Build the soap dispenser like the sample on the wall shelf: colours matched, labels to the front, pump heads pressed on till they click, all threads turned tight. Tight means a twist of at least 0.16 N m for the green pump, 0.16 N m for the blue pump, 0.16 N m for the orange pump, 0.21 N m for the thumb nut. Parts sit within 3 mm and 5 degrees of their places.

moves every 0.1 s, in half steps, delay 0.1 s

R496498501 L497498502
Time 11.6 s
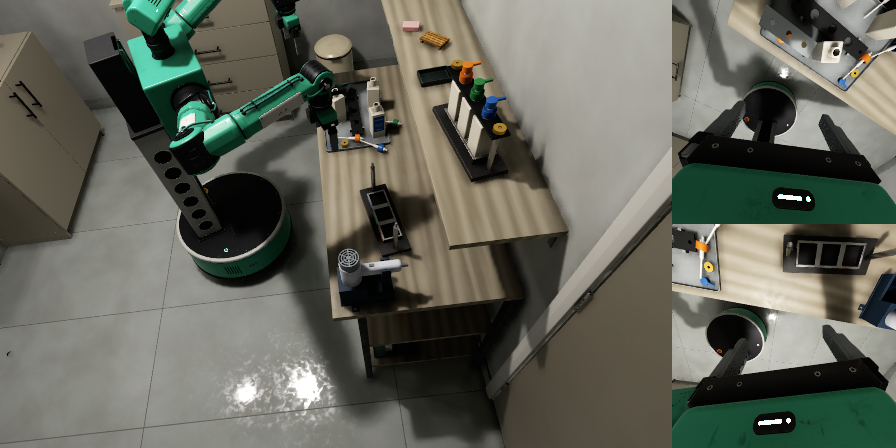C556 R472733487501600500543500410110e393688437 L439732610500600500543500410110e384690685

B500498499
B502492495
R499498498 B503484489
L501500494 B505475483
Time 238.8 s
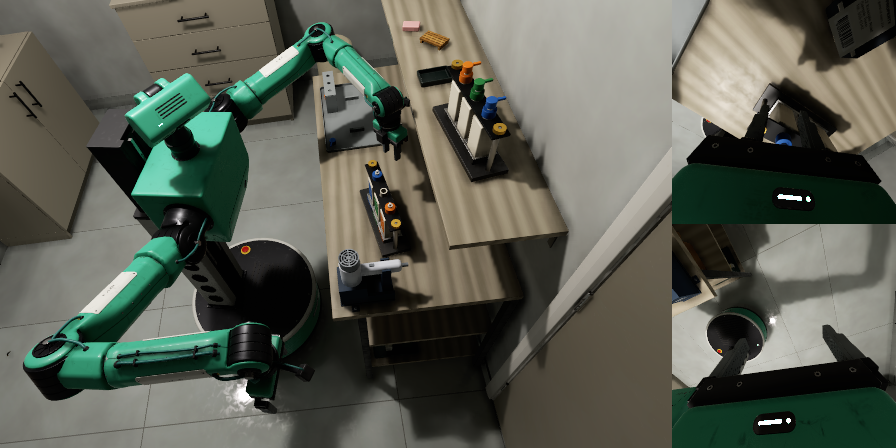C556 R447733307500600500489500401110e354689306 L522765495507600498562494422043e466709577

L503534610489422495500e442526570
L502534611488422496500e439530567
L502536611487424495500e437528561
L502536611487424495500
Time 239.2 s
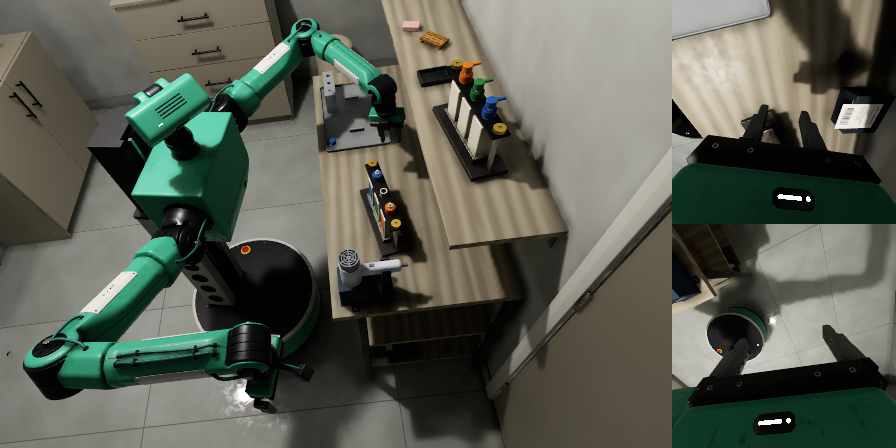C556 R447733307500600500489500401110e354689306 L523773519513599496595486471046e453715593

L502534608484424494500
L502534608482424495500
L504538607481424497500
L507540605481426497500
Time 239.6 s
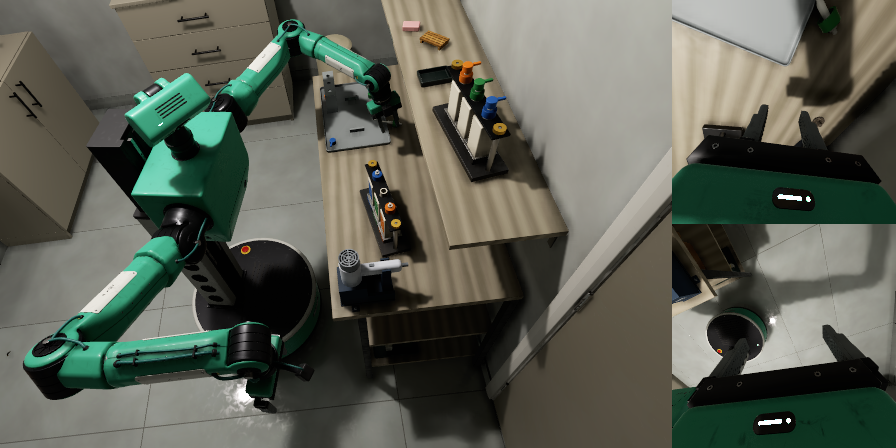C556 R447733307500600500489500401110e354689306 L524782546521598494591483538046e438722605

L510546602481428497500
L514550600479430498500
L515546587482438498500e480512509
L512540572484448499500e489508505
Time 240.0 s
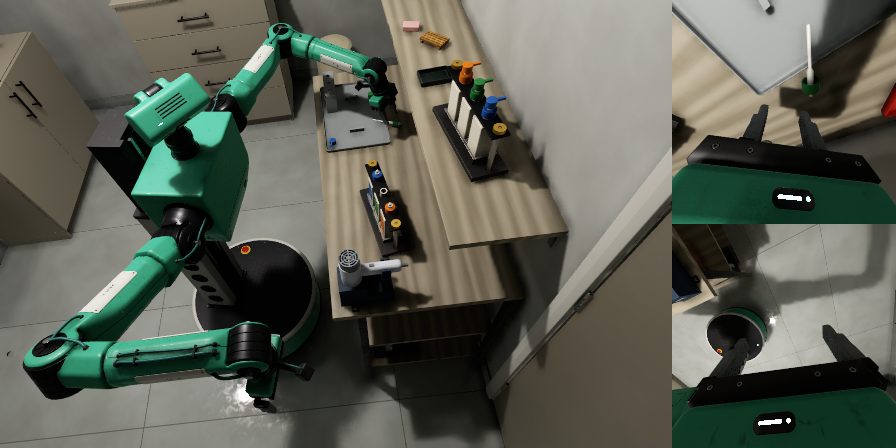C556 R447733307500600500489500401110e355689306 L527793569527596491556492582046e428728611

L508530550489464498500e492506503
L505518531492478499500e498506501
L502504513497488500500
L498500504
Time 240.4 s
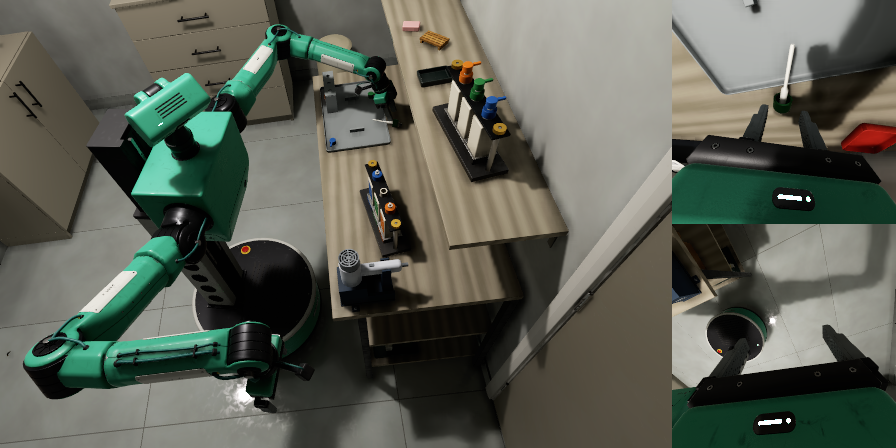C556 R447733307500600499489500401110e355689306 L529800581530595490530500596046e425729612

hold
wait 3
L499498498
hold
hold
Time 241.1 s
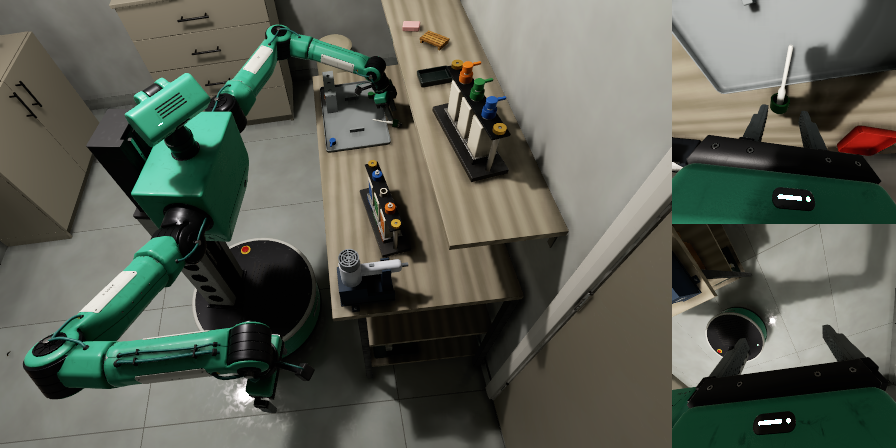C556 R447733307500600499489500401110e355689306 L529800582530595491528500596046e425729612

L497498500
hold
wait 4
L503512493
L507526485
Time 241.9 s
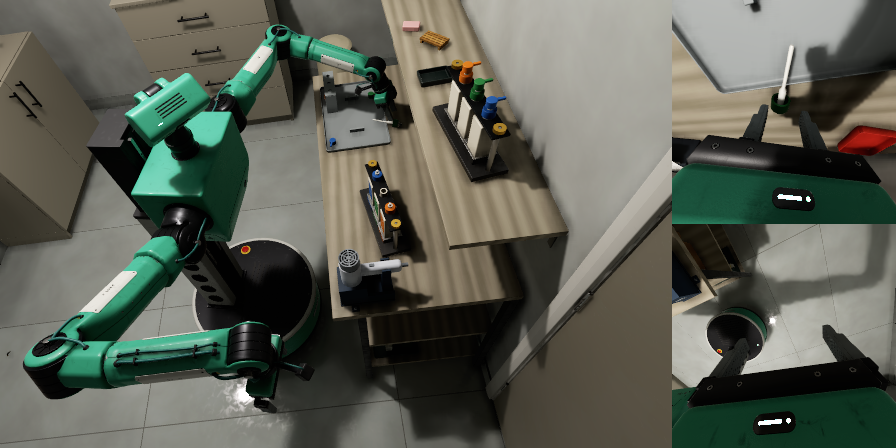C556 R447733307500600499489500401110e355689306 L529801581530595491528500596046e425729612

L509532489
L508532494
L508528497
L506520498
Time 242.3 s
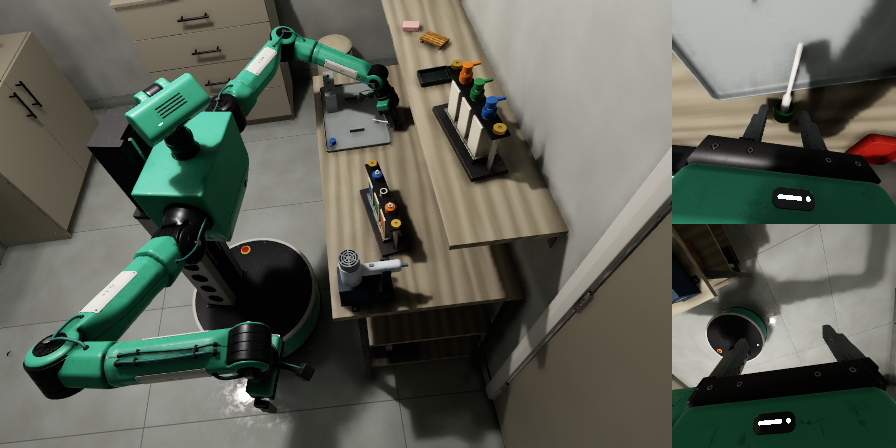C556 R447733307500600499489500401110e355689306 L531808579530595491528500596046e429730610

L503512498
L502508499
hold
hold
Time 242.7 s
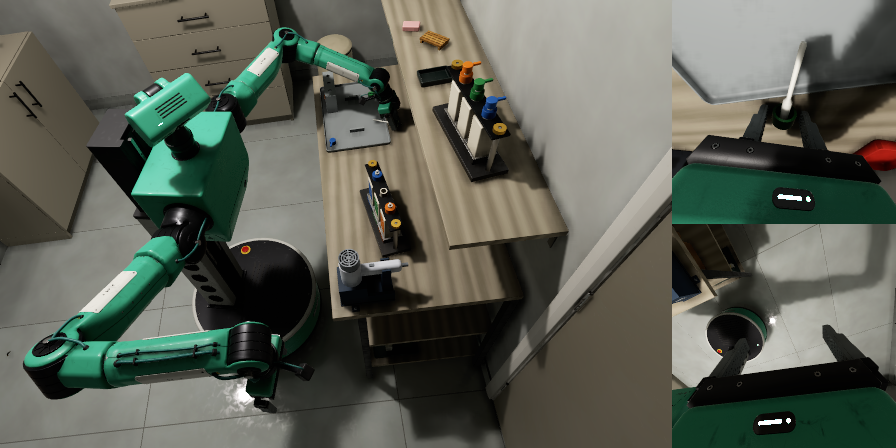C556 R447733307500600499489500401110e355689306 L533811579530595491528500596046e431731609

L498498501499500498494
hold
L497498500500500500500
L499496498500500500494
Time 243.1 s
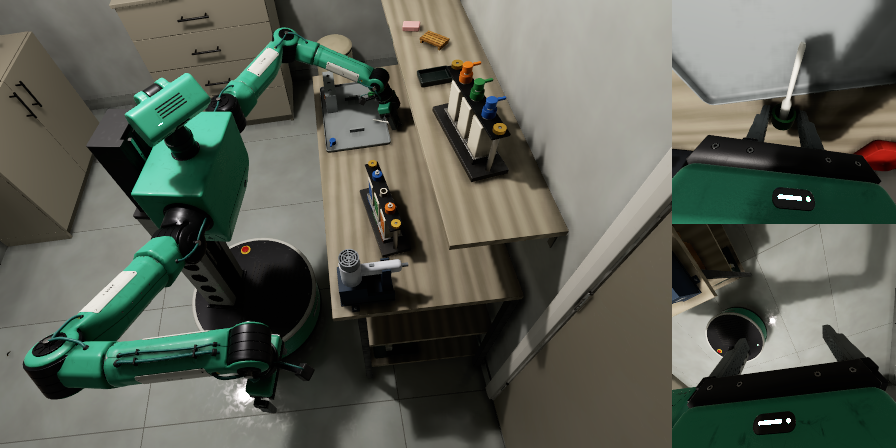C556 R447733307500600499489500401110e355689306 L532811579531595491528500596040e431731609

hold
L498498501500500500494
hold
hold
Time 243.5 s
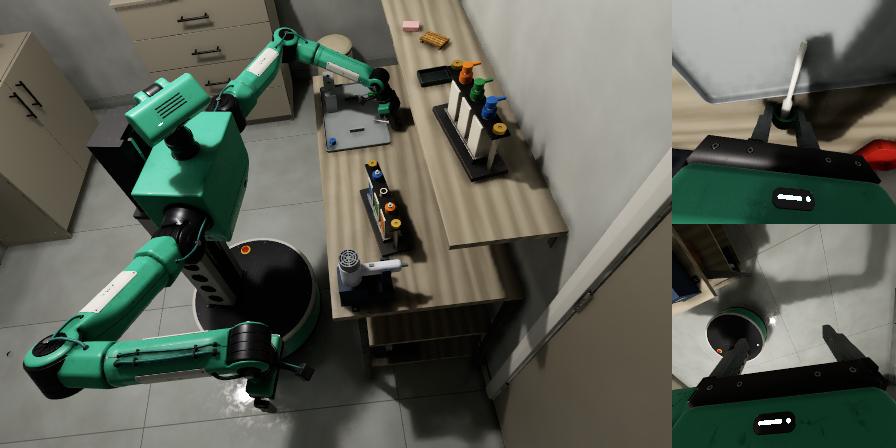C556 R447733307500600499489500401110e355689306 L533811579531595491528500596032e431731609

hold
L498498501500500500494
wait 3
L494472502
L486452500500504500500
L458462493498516497500
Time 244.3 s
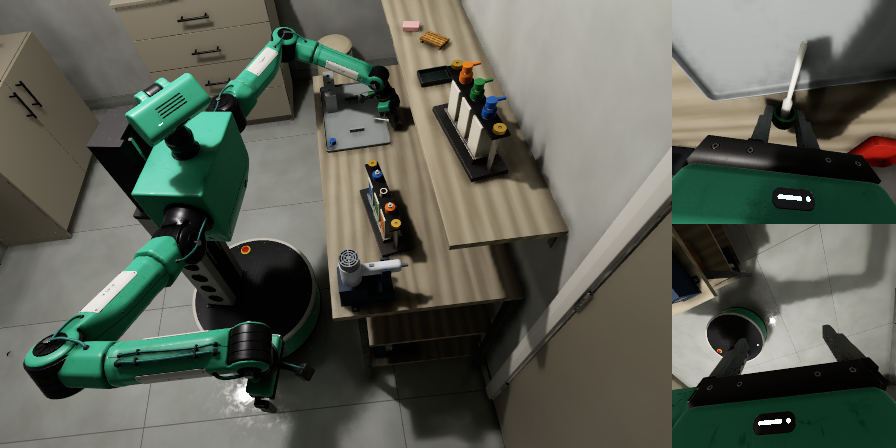C556 R448733307500600499489499401110e355689306 L532807579531595491528500596032e430731610

L431484485497528495500
L419500481495534493500
L422510479495534493500
L443510484497526495500
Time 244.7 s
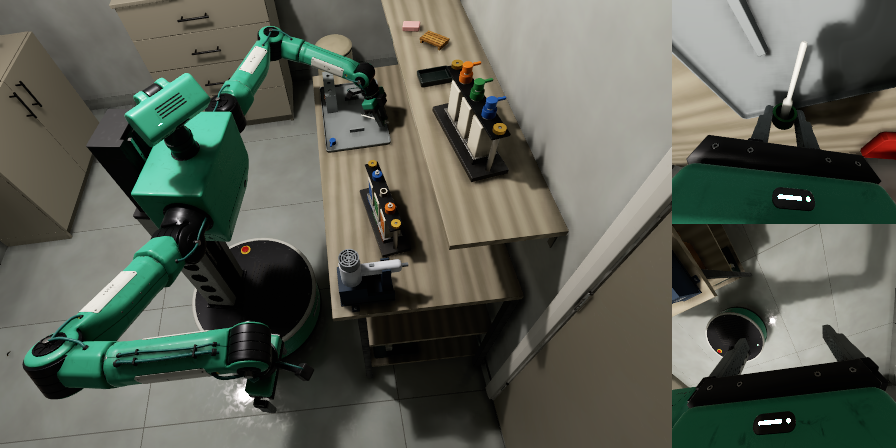C556 R447733307500600499489500401110e355689306 L517805576532593482548500588032e417731615

L464506491498516497500
L482502495
L494500499500502500500
hold
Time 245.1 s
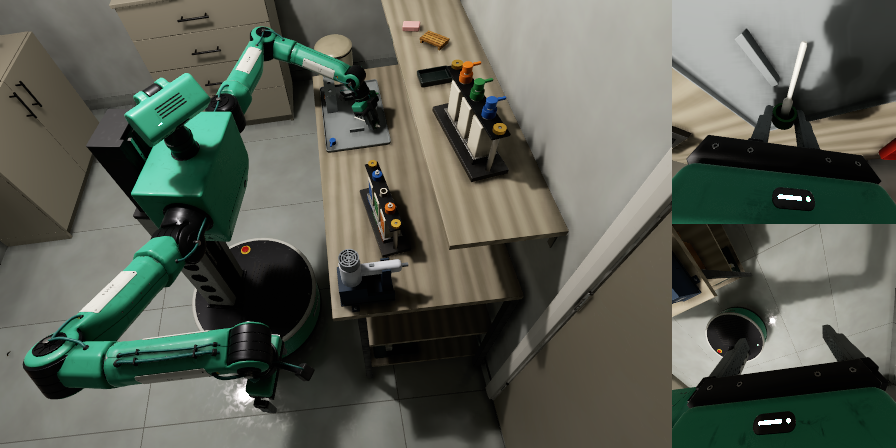C556 R447733307500600499489500401110e355689306 L511806574531592478557500582032e409732617

hold
L497504500
L497512500
L498516501
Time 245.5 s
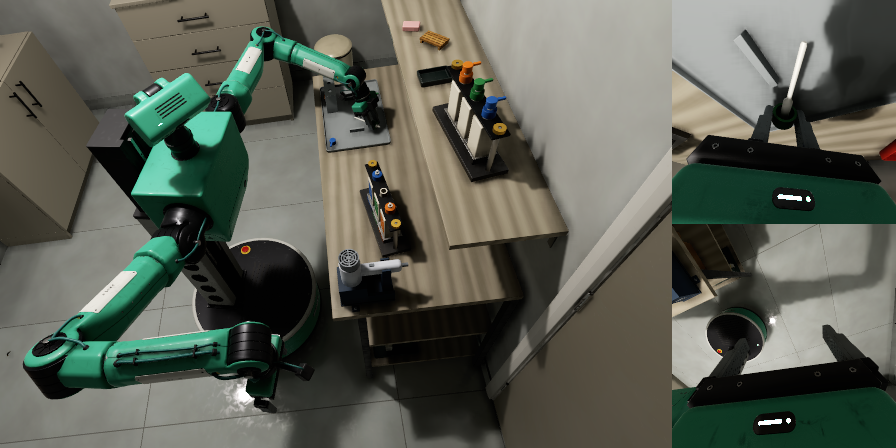C556 R447733307500600499489500401110e355689306 L511807574531592478557500582032e409732617

L498516501
hold
hold
L500498500
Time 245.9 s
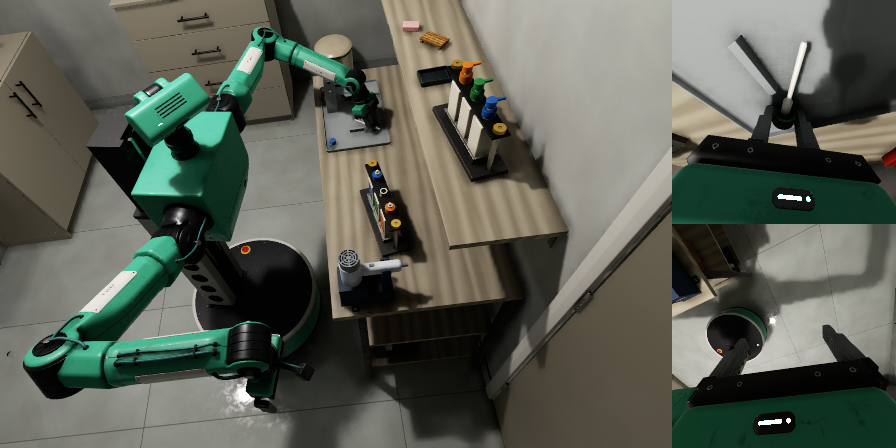C556 R447733307500600499489500401110e355689306 L511810574531592478557500582032e410733617

hold
hold
hold
L498498501500500500515
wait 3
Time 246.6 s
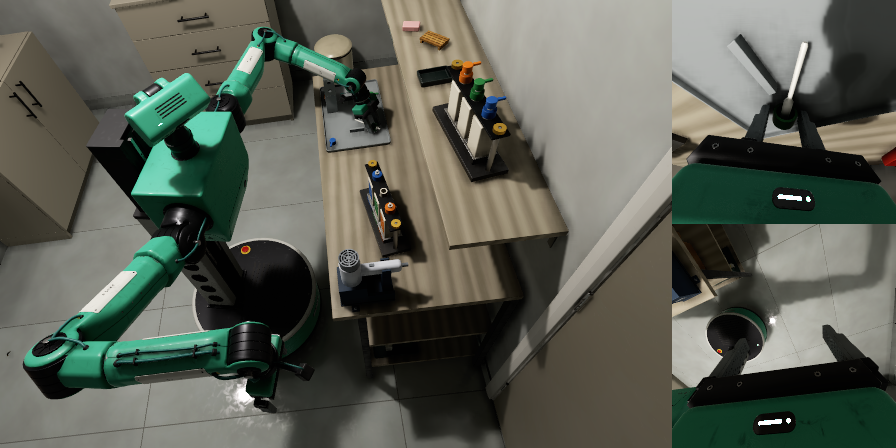C556 R447733307500600499489500401110e355689306 L511810574531592478557500582047e410733617

hold
hold
hold
hold
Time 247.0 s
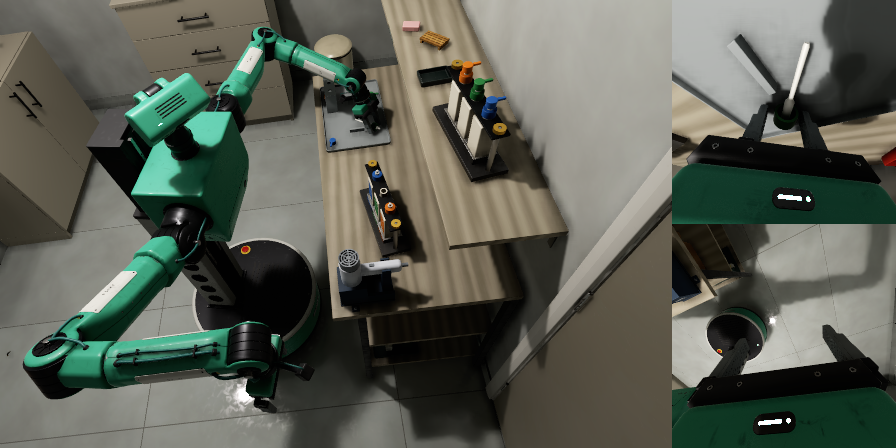C556 R447733307500600499489500401110e355689306 L511810575531592478557500582047e410733617

hold
hold
hold
hold
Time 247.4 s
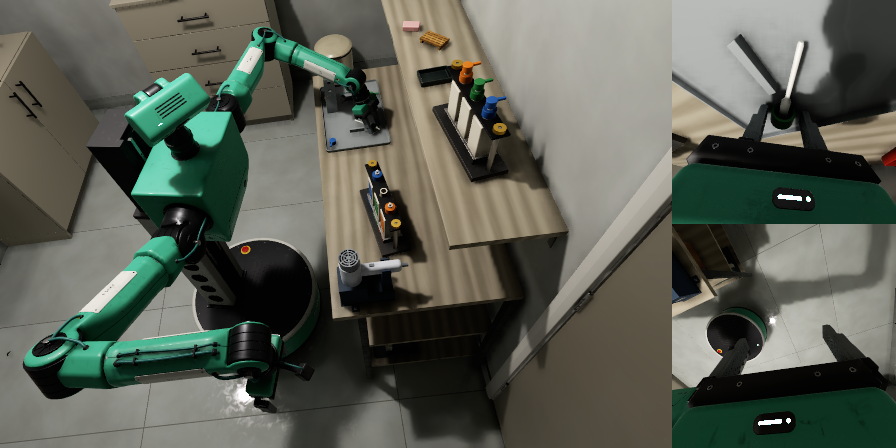C556 R447733307500600499489500401110e355689306 L511810575531592478557500582047e410733617

hold
hold
hold
hold
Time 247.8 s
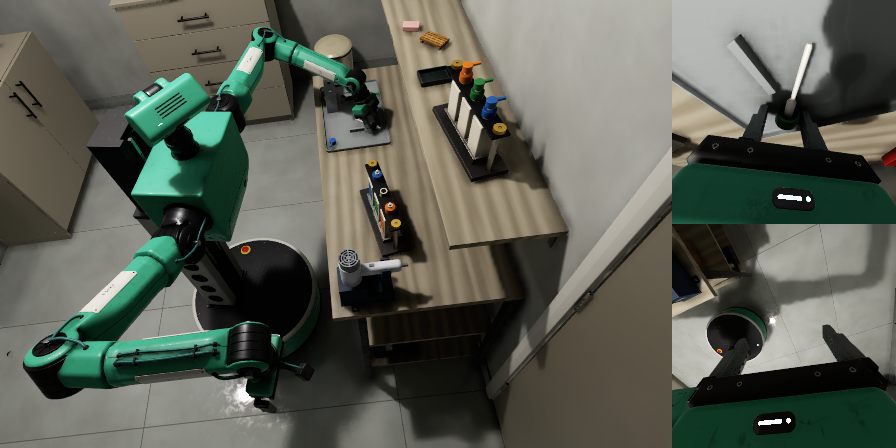C556 R447733307500600499489500401110e355689306 L511810575531592478557500582047e410733617

L496486501
L492468503
L487444502502500503500
L481424501506500508500
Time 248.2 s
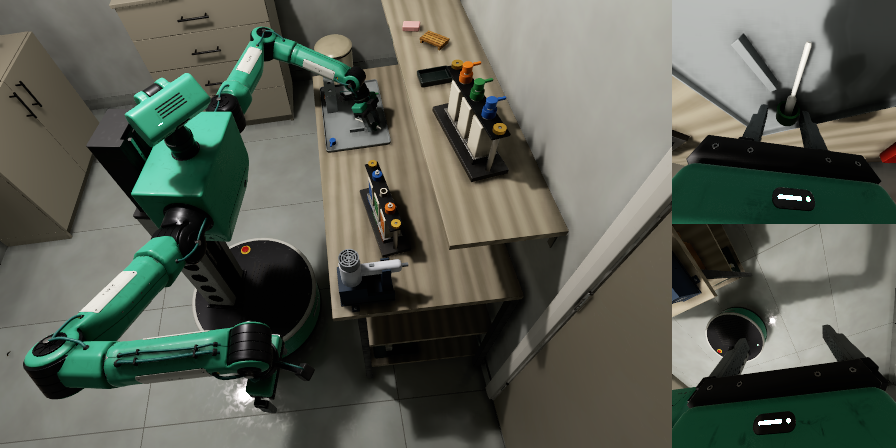C556 R447733307500600499489499401110e355689306 L510807575531592478557500582047e408732617

L476408497510500515500
L473400492515500521500
L474402491517502525500
Re503498500 L474414491518502526500e542476490
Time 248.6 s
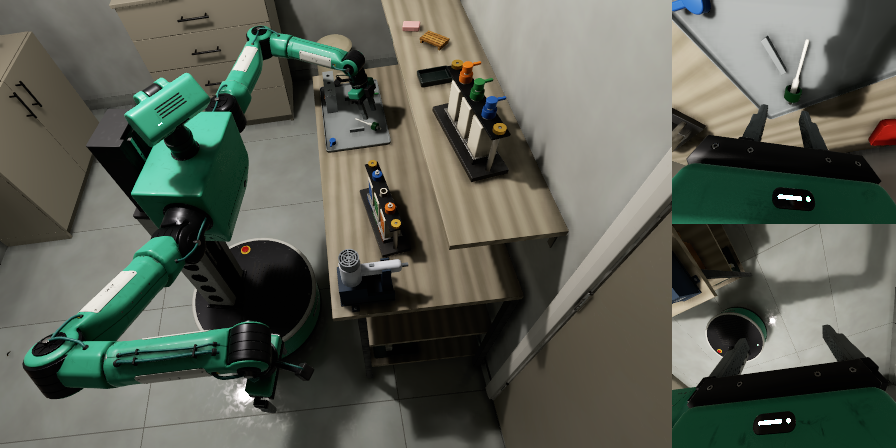C556 R447733307500600499489499401110e355689306 L505788574521597485556500583047e408731617

L479440490518500526500
L484472491517500525500
L493516493516500526500
L500550493516500526500
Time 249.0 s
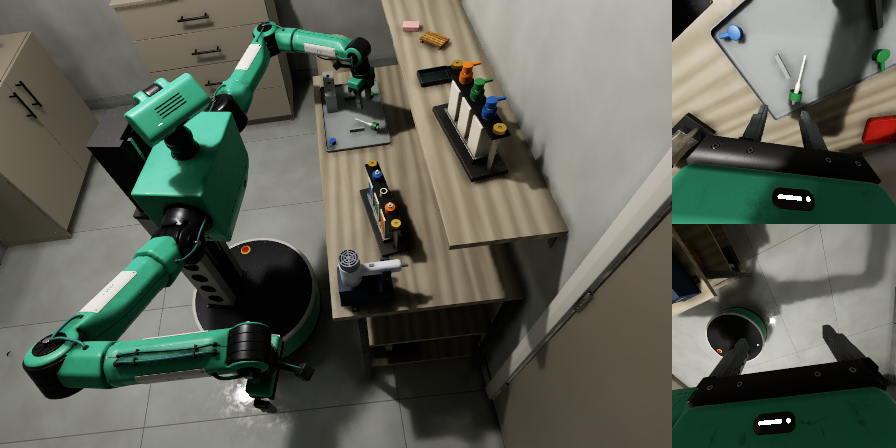C556 R447733307500600499489500401110e355689306 L501775572503600498557500582047e417727615

L504580492517500525500
L510596493517500525500
L522584497517500525500
L533562502518500526500e593496448
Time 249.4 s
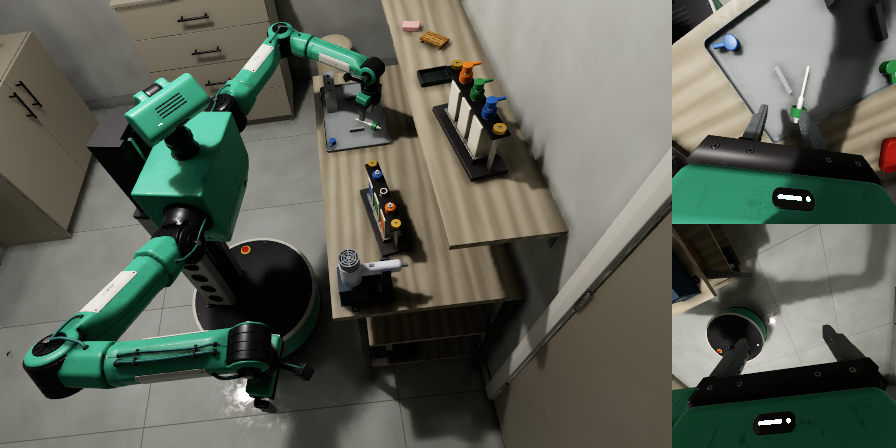C556 R447733307500600499489499401110e355689306 L503791571483598511557501582047e431726609

L542532505519500528500e596492438
Re503494500 L546504507520500525500e587498437
L533496506515500519500
L521498505510502510500
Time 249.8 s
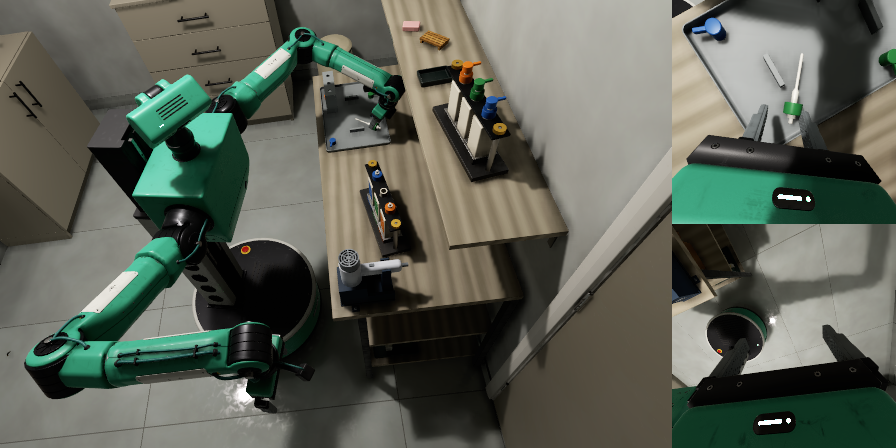C556 R448733307500600500489500401110e355689306 L511799571463590524556501583047e450726597

L508498504503500505500
hold
hold
hold
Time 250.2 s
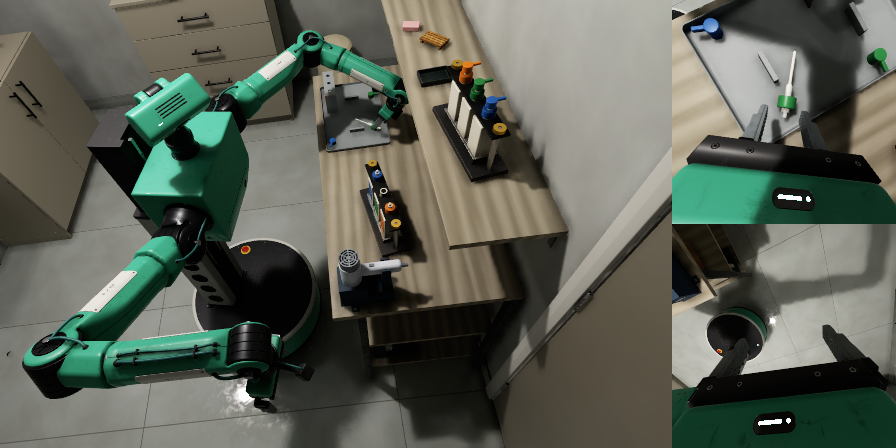C556 R447733307500600499489500401110e354688306 L514799572458587527556501583047e455726593

hold
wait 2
L494514509503502500500
L490528517
L485532518501500502500
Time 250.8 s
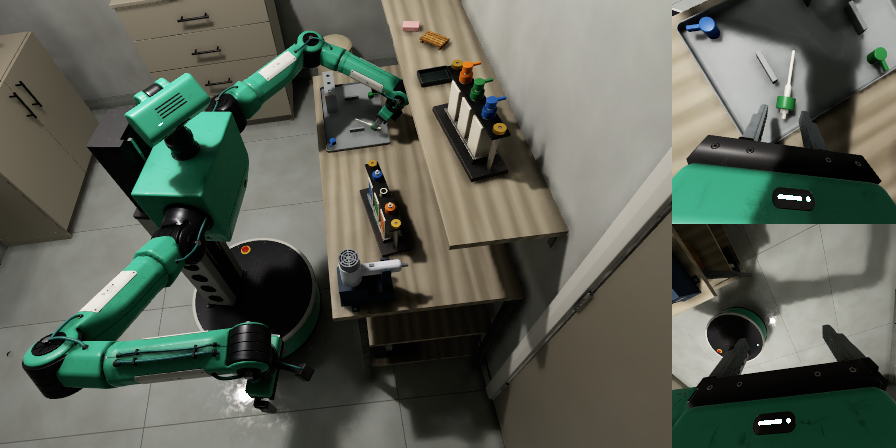C556 R447733307500600500489500401110e354688306 L514802573459586529557500582047e455727593

L481532515
L484528511
L487522509
L491514504
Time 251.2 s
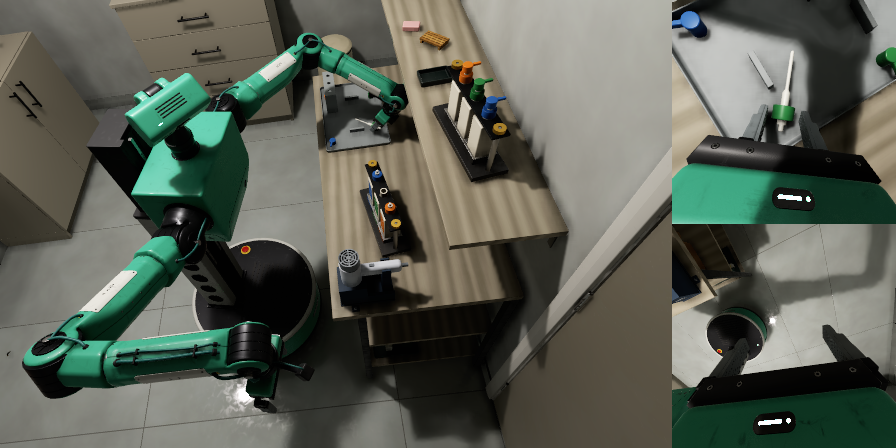C556 R447733307500600499489500401110e354688306 L511808576458586529557500582047e453729594

L494508502
hold
hold
L498498501500500500494
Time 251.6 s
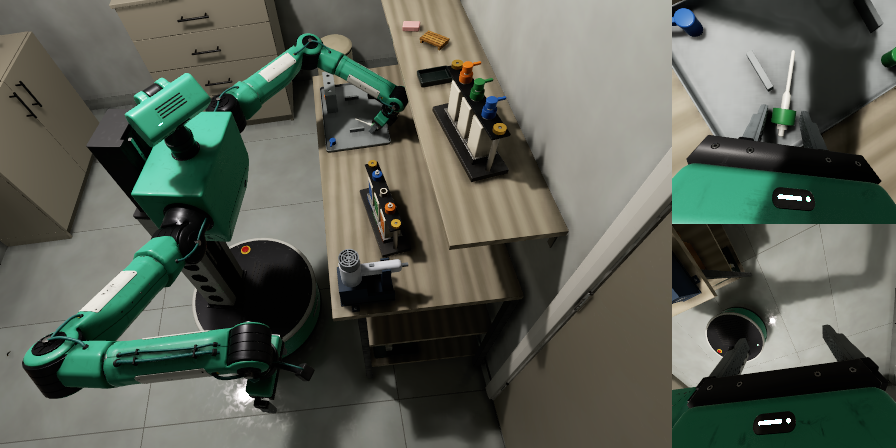C556 R447733307500600499489500401110e354688306 L510810576458586529557500582047e453730595

hold
L498498501500500500494
hold
L497498500500500500494
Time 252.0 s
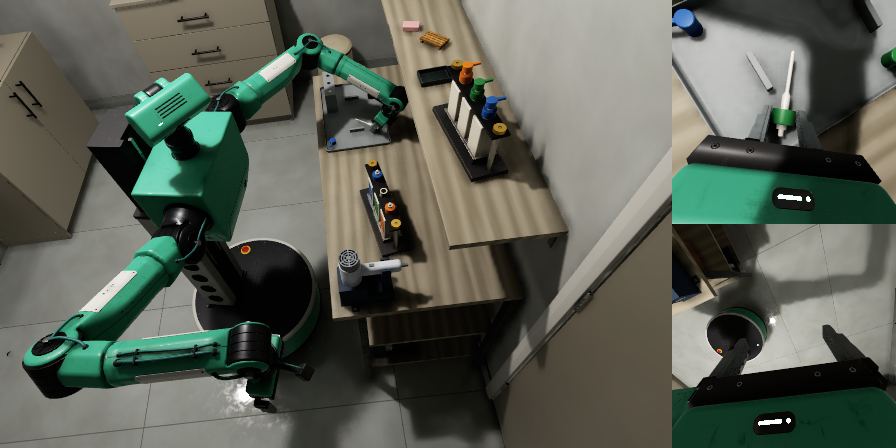C556 R447733307500600499489500401110e354688306 L510810577458586529557500582037e453730595

hold
L498498501500500500494
hold
hold
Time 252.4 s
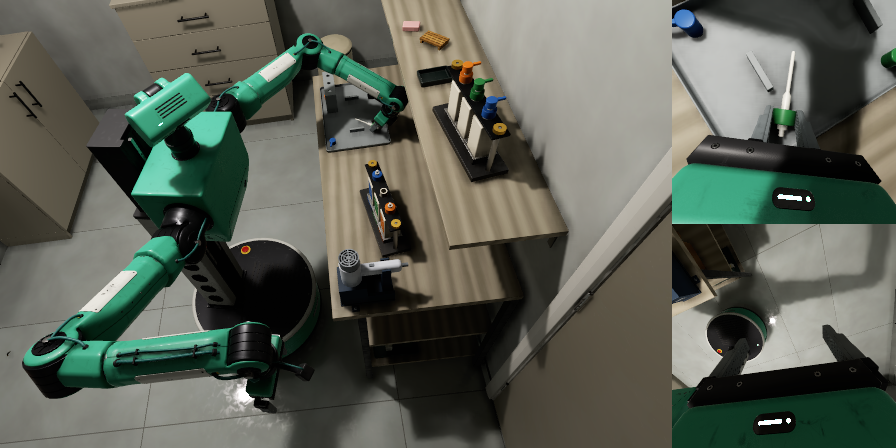C556 R447733307500600499489500401110e354688306 L510810577458586529557500582032e453730595

hold
L503484498
L504470492500500497500
L502454479501498492500
L497448461504496485500
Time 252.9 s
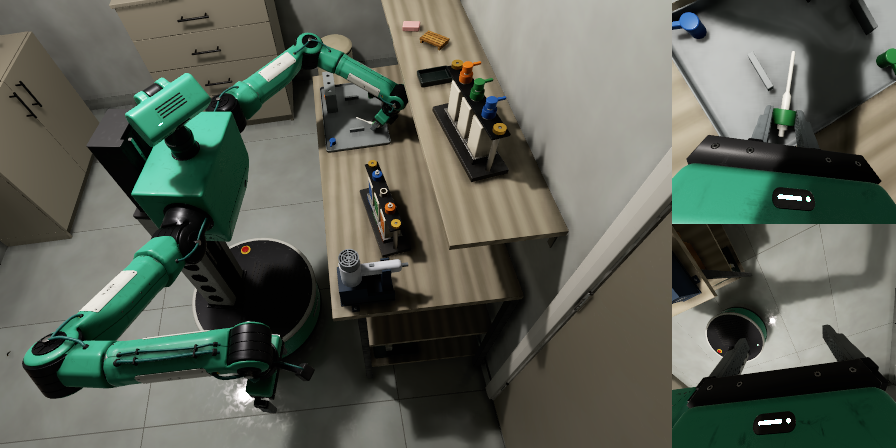C556 R447733307500600499489500401110e354688306 L511807576458586529557499582032e453729595

L489448432506492474500
L480456412509488464500e485478510
L476458402507486458500e491474504
L473458399506486457500
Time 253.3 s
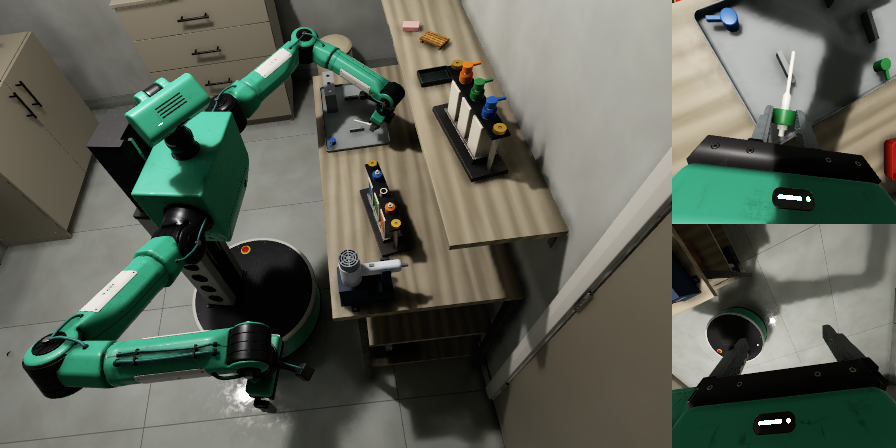C556 R447733307500600499489499401110e354688306 L509796562474591532551485585032e450725597

L473458399504486456500
L477456401500484458500
L481454403499484460500
L484450404497486458500
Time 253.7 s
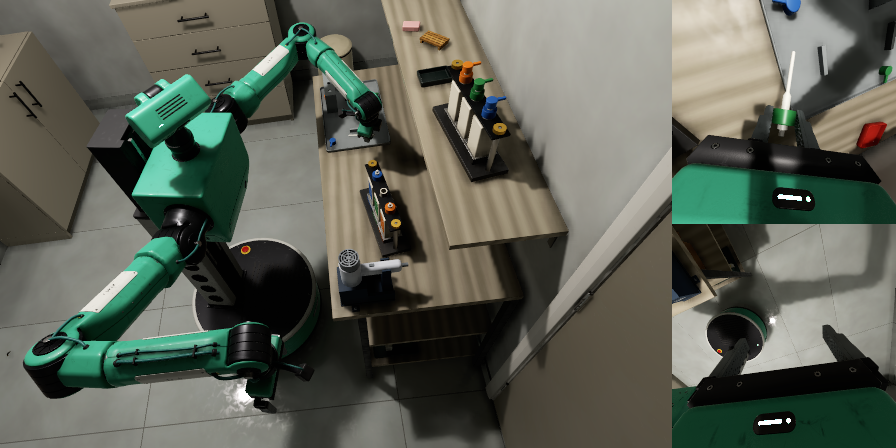C556 R447733307500600499489500401110e354689307 L504787540503594534532467589032e450720596

L487446404496488459500
L491442406494488460500e543466453
L495438409493486459500e545460446
L498434409491488460500e547462438
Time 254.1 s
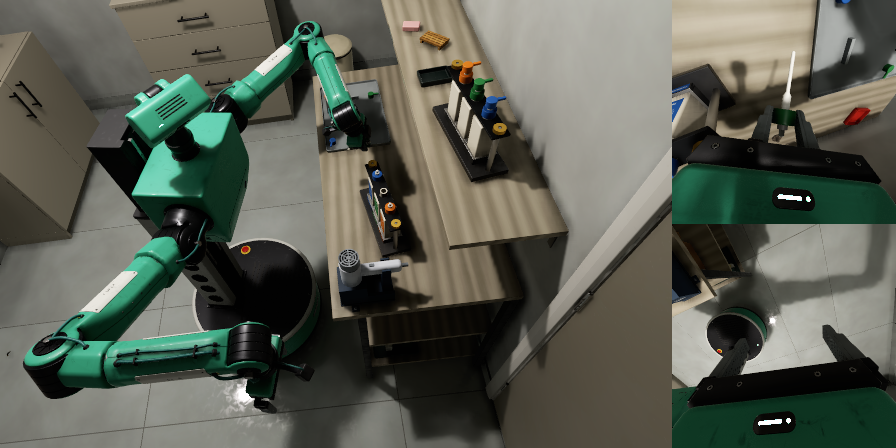C556 R447733307500600499489500401110e354688306 L501775518529590532512463592032e458714588

L499430408490488461500e547462431
L500428410490490461500e543458426
L500430410487490460500e538450418
L502428408484492460500e527432413
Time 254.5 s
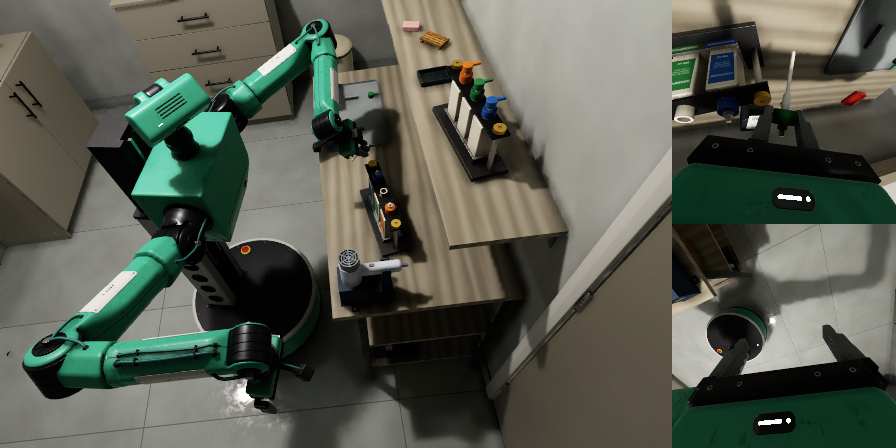C556 R447733307500600500489500401110e354688306 L501760497553580529493469595032e468705573

L511434412484492460500e516422411
L523446418483494461500e509434415
L543464429482496464500e513466428
L554482445484496467500
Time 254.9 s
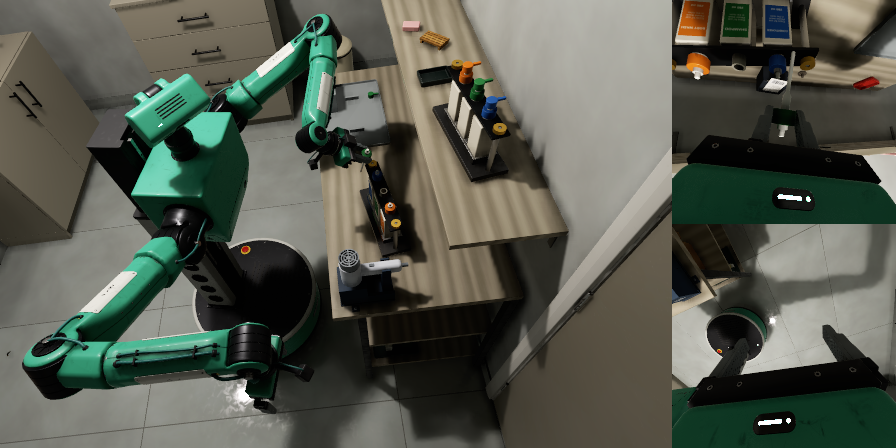C556 R447733307500600500489500401110e354688306 L504746477573564524480486597032e472690554

L545494464488498476500
L528498481492500486500
L511498495
L500498500
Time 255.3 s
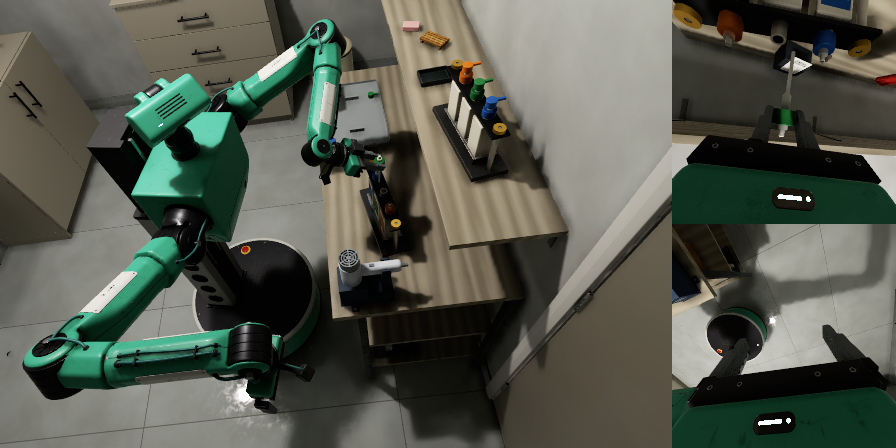C556 R448733307500600500489500401110e354688306 L513744467583552521477498597032e475690545

L498498501
hold
hold
L498498504499500498500
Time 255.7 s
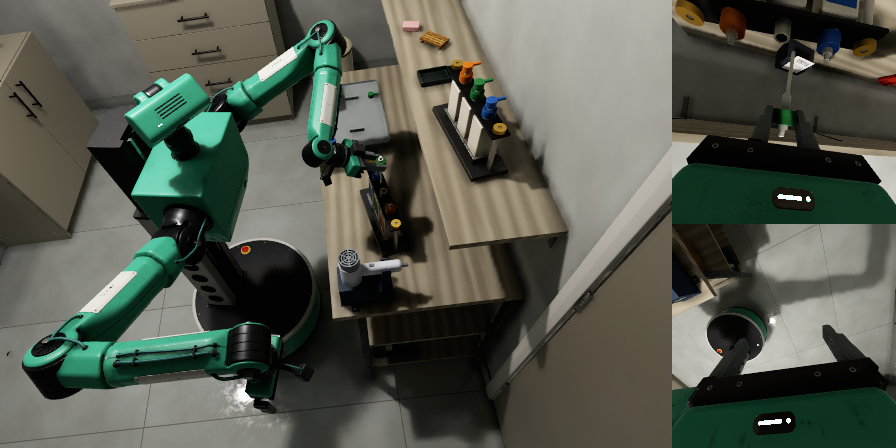C556 R447733307500600500489500401110e354688306 L514743467583551520477499597032e475690545

hold
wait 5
L498498504
hold
hold
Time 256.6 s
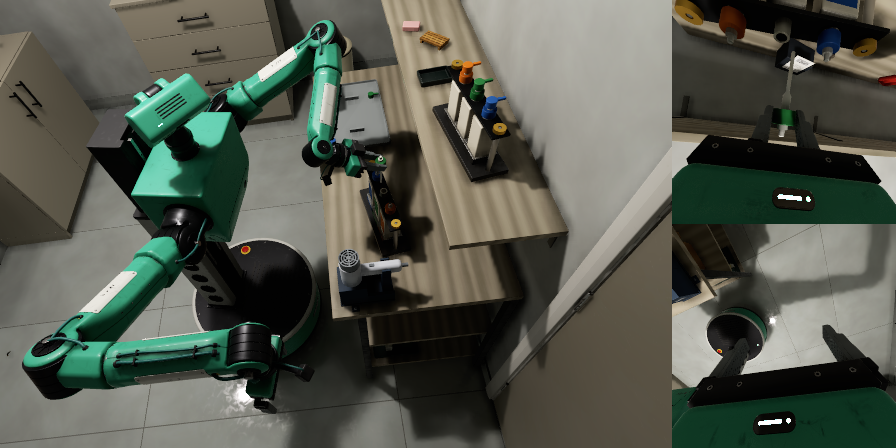C556 R447733307500600500489500401110e354688306 L514743467584551520477499597032e475691545

hold
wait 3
L506506484
L513512469
L508508477
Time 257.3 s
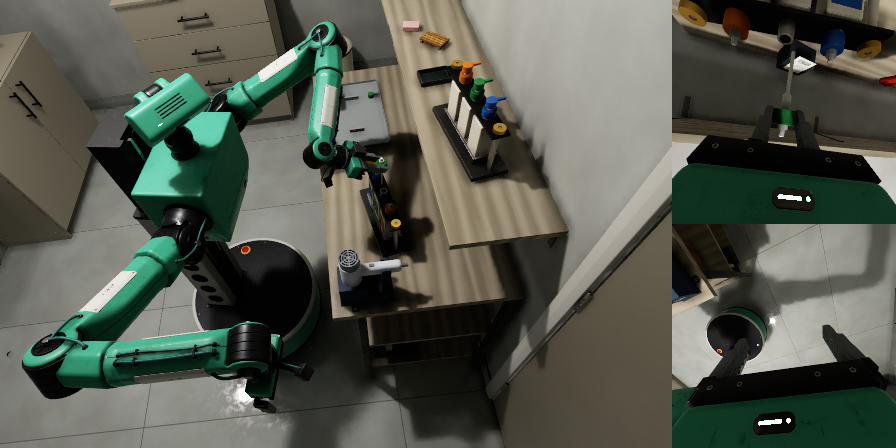C556 R447733307500600499489500401110e354688306 L515744465584551520477499597032e476691544

L500502493
L497498502
hold
hold
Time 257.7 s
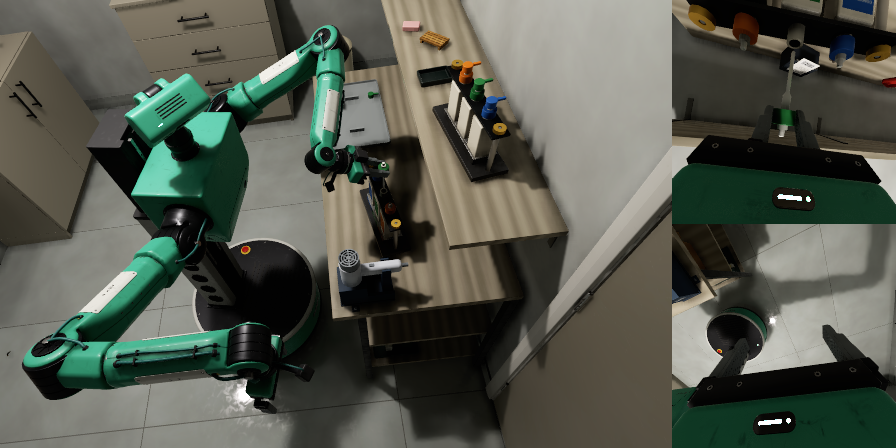C556 R447733307500600500489500401110e354688306 L516745462584551520477499597032e477692540

hold
hold
hold
L498522504
